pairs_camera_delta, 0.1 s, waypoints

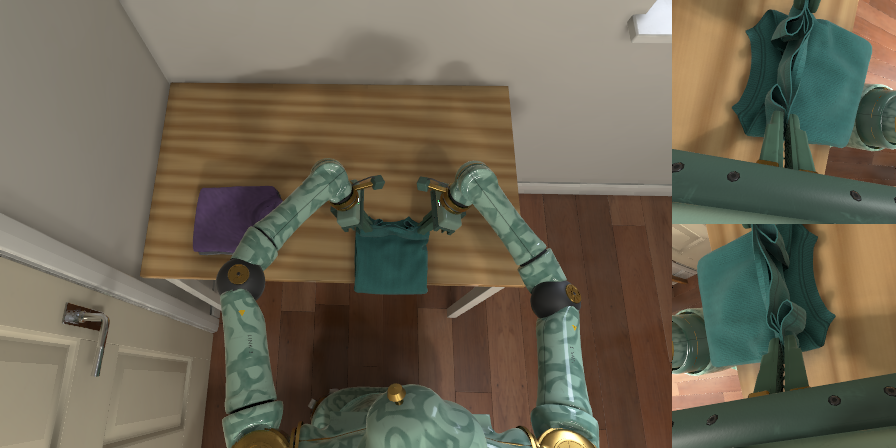R 215 10 1193, -40 48 78, 4 -84 54, 4. L 77 4 1192, 44 49 75, -5 85 -52, 4. Base. Camera 2015, -3 -31 -95

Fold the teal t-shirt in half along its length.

R: position x=-1 y=-1 z=-21 rotation rx=+0.2 ry=-0.3 rz=+0.1 grip=-1 | L: position x=-1 y=-1 z=-21 rotation rx=-0.1 ry=+0.0 rz=+0.0 grip=-4 | base forward=+0 left=+0 turn_left=+0.0
